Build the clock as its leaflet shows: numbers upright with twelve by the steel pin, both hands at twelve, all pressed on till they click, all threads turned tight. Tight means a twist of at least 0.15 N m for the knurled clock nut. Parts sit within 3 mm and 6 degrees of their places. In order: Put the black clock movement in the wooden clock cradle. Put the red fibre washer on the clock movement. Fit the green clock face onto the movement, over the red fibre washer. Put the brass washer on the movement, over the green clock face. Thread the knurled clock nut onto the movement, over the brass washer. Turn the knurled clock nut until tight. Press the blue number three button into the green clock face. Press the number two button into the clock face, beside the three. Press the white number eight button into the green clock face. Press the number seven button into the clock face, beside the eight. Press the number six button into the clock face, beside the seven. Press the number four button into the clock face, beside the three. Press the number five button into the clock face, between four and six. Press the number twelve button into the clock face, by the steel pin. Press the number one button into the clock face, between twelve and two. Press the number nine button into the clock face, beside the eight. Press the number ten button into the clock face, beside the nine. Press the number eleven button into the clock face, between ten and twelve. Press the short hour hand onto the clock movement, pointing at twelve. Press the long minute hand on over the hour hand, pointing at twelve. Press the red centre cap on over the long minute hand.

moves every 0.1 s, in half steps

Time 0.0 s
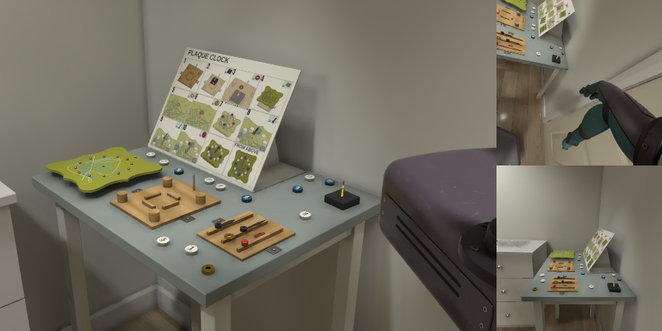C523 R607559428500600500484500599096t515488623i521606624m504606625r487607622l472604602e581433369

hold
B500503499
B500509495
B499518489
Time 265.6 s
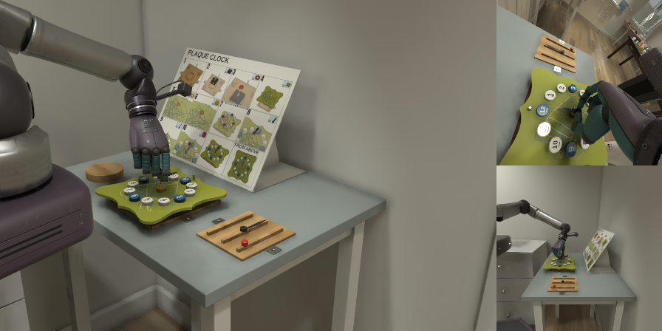C523 R452614508500600502538502407002t518534606i520557608m506545563r490542556l478542551e375525483

R501518497
R501516497
R501514497
hold
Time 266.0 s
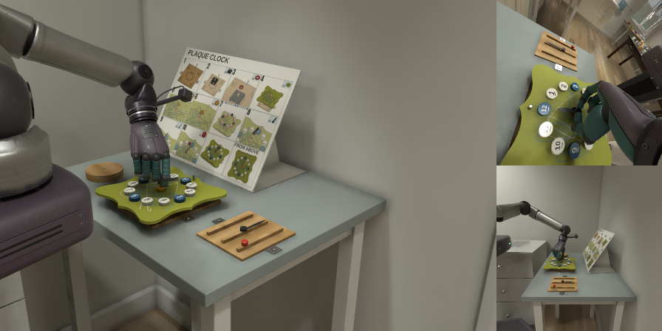C523 R453616508500600501537501407002t518534606i520557608m506545563r490542556l478542551e375527484

hold
hold
hold
R501502497t502514492i501486491
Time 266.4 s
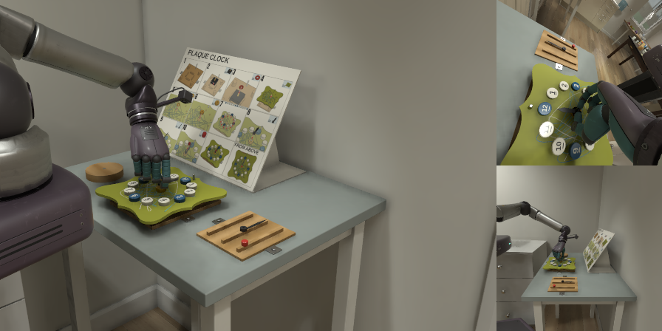C523 R453617508500600502537501407002t518534606i520557608m506545563r490542556l478542551e375528484

R501504497t503519489i503482487
Ri502481487
Rt503520488i502480486r500501500
hold
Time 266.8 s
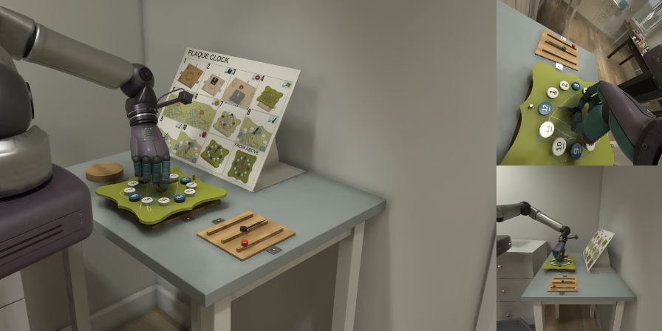C523 R453618508500600502537501407002t518534606i519557609m506545563r490543556l478542551e375528484

Ri504480486
hold
hold
hold
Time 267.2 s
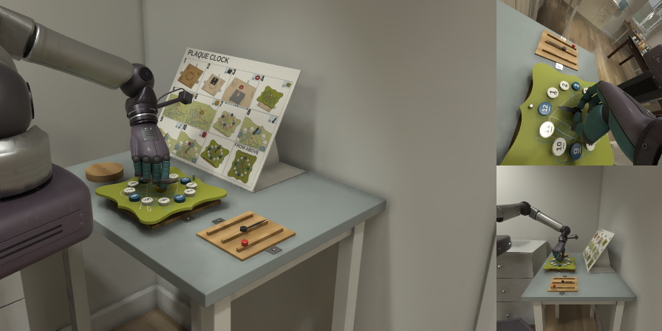C523 R453618508500600502537501407002t518534606i518557609m506545563r490543556l478542551e375528484

hold
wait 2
R499500498500498500500
R499500498500496500500
R501500497500490500500
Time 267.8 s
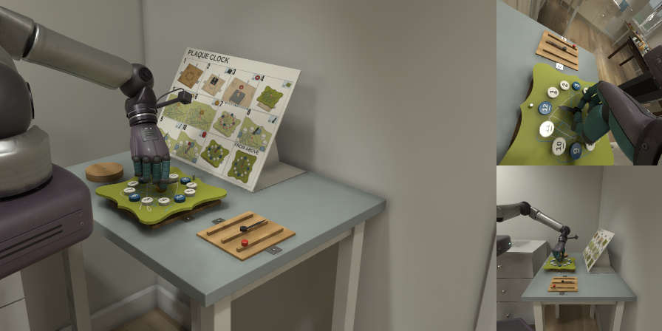C523 R453618508500600502539501408002t518534606i518557609m506545563r490543556l478542551e375528484

R501500497500486500500
R501500497500486500500
R501500497500486500500
R501500497500490500500
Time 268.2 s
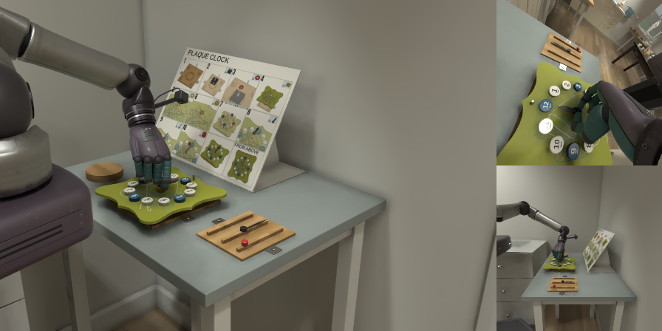C523 R453618508500600502545501411002t518534606i518557609m506545563r490543556l478542551e374527483

R501500497500492500500
hold
hold
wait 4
R499502498
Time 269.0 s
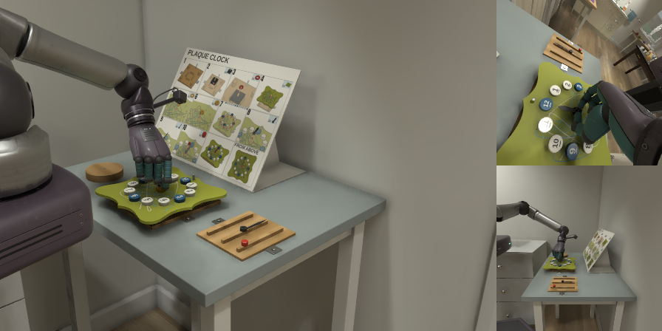C523 R453618508500600501548501412002t518534606i518557609m506545563r490543556l478542551e373527482

R499506498
R499508498
R499510498
R501512497
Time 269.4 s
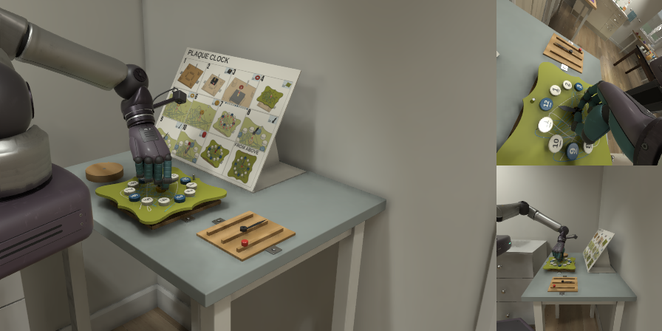C523 R453618508500600502548501412002t518534606i518557609m506545563r490543556l478542551e373527483

R501514497
hold
R501512497
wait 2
R501506497
R501500497t501515492i503484490
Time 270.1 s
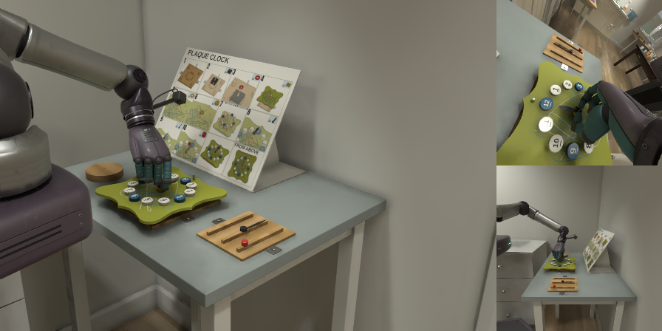C523 R453618508500600502548501412002t518534606i518557608m506545563r490543556l478542551e373528483

R501498497t500505498i501494497
Rt500499500i500501500
Rt500496500i499503500
Rt500494501i499505500
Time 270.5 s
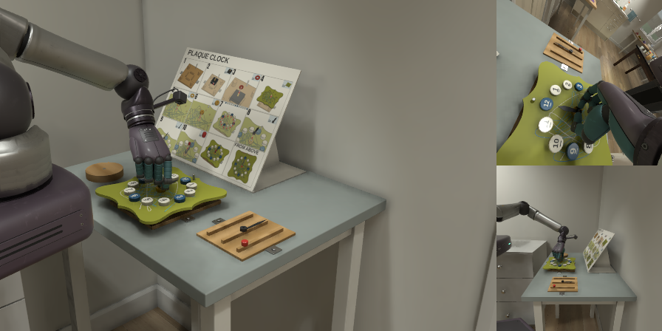C523 R453618508500600501548501412005t518532606i518559609m506545563r490543556l478542551e373527483

Rt499492501i499509499m500499505r500498503l501498502
Rt499497500i499507499m500499506r500499503l500499503
Ri500503499m500500506r500498506l500498506
Rt500502500m500500506r500499505
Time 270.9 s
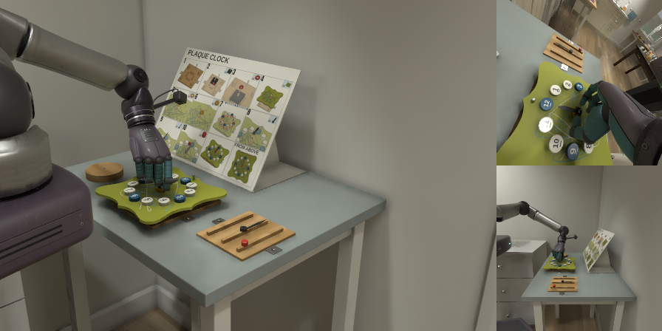C523 R453618508500600501548501412014t517526607i517567608m506544568r490542559l478540554e373527483

Rt500501500m500500505r500500504l500500503
Rr500500502l500500502
Rm500500502r500500502
hold
Rr500500502l501500501
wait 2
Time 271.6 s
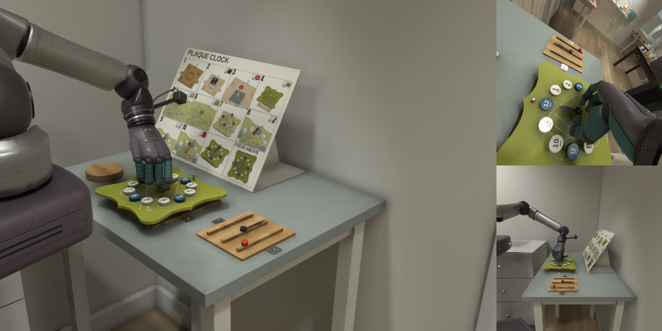C523 R453618508500600501548501412012t517528606i518566607m506544574r490541566l479539559e373527483

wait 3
R501490497
R503478496e495494496
R514462488e497486495
R531456477
